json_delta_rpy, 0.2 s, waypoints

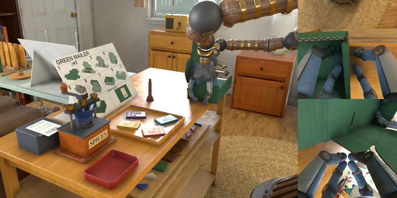R 724 -212 47, 22 83 -51, 49 36 80, 12, tips 0 -15 179, 15 0 179, 0 16 179, -15 0 179. L 586 60 20, -1 -2 -100, -70 71 -1, 49, tips 0 35 178, 35 0 179, 0 -34 178, -34 0 178. Base. Camera 165 1340 537, 46 -81 -37, -87 -50 0

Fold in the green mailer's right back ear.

{"right": {"position": {"x": -26.4, "y": -9.9, "z": 0.8}, "rotation": {"roll": -2.1, "pitch": 1.4, "yaw": -2.0}, "thumb": {"thumb_x": 0.0, "thumb_y": -0.3, "thumb_z": -0.4}, "index": {"index_x": -0.2, "index_y": -0.6, "index_z": -0.6}, "middle": {"middle_x": 0.0, "middle_y": -0.2, "middle_z": -0.6}, "ring": {"ring_x": -0.1, "ring_y": -0.5, "ring_z": 0.0}}, "left": {"position": {"x": 1.0, "y": 0.1, "z": -12.4}, "rotation": {"roll": 1.1, "pitch": -0.2, "yaw": 0.2}, "grip": 0.34, "thumb": {"thumb_x": 0.0, "thumb_y": 0.1, "thumb_z": 0.0}, "index": {"index_x": 6.5, "index_y": -9.5, "index_z": 3.1}, "middle": {"middle_x": 2.0, "middle_y": -16.9, "middle_z": 6.0}, "ring": {"ring_x": -0.2, "ring_y": -0.1, "ring_z": 0.0}}, "base": {"forward": 0.1, "left": 0.2, "turn_left": 0.0}}
